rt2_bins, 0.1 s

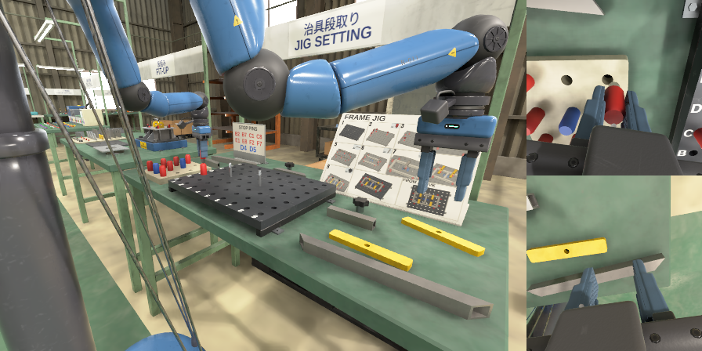R 397 -500 162, 0 0 -100, 0 -100 0, 42. L 480 373 87, 0 0 -100, -20 -98 0, 23. Base. Camera -103 -557 306, 69 66 -29, 69 -72 0

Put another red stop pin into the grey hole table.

0 128 128 128 128 128 128 139 129 109 132 128 128 128 255 128 128 128
